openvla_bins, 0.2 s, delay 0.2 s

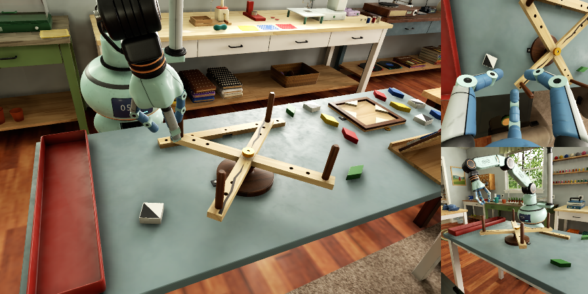R -107 -43 625, 8 60 80, 100 -2 -9, 41, tips 0 -31 147, 24 14 146, -24 14 146. Base. Camera 1371, 6 -81 -58

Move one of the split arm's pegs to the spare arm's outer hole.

158 144 122 106 102 114 74 128 128 128 128 128 128 128 128 128 128 128 128
